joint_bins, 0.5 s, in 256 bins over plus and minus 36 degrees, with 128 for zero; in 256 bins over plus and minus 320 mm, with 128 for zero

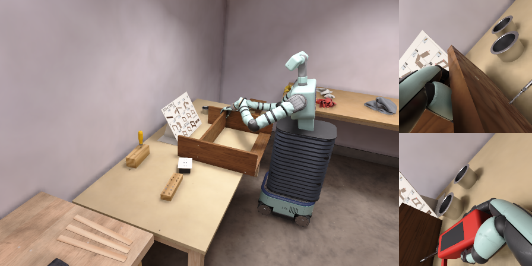R joints 33 24 -8 73 107 -48 46, 619 -135 776, 10 100 -1, 92 -9 -37, 32, tips -7 18 101, 19 59 105, 7 66 106. L joints 58 36 -44 100 43 -93 87, 618 103 825, 21 -1 -98, -98 1 -21, 13, tips 13 -25 104, 18 -50 106, 5 -51 106. Torso joints 173. Base. Camera 47 2126 1787, 32 -82 -47, -92 -38 4

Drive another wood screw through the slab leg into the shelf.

129 126 125 129 123 132 130 55 128 128 128 128 128 128 128 128 128 128 128 128 128 128 128 128 0 128 128 128 128 128 128 128 128 128 128 128 128 128
